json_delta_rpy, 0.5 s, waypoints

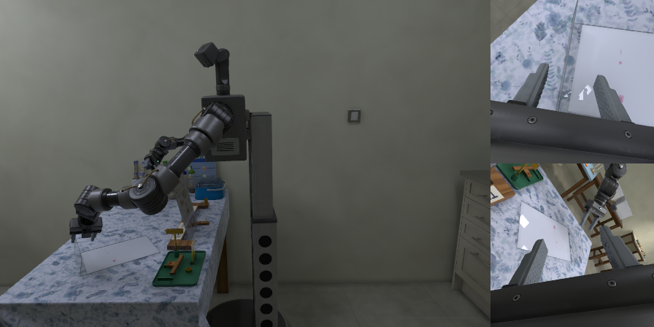R 463 -168 294, -2 96 -28, 37 26 89, 70. L 637 265 133, 44 -45 -78, -84 -51 -19, 60. Base. Camera -10 1489 705, -2 -97 -23, -100 3 -3

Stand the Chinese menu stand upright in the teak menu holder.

{"right": {"position": {"x": -0.9, "y": -0.6, "z": -0.8}, "rotation": {"roll": 0.1, "pitch": 0.5, "yaw": -0.4}}, "left": {"position": {"x": 10.2, "y": 0.0, "z": -4.9}, "rotation": {"roll": 1.1, "pitch": -0.5, "yaw": 1.0}}}
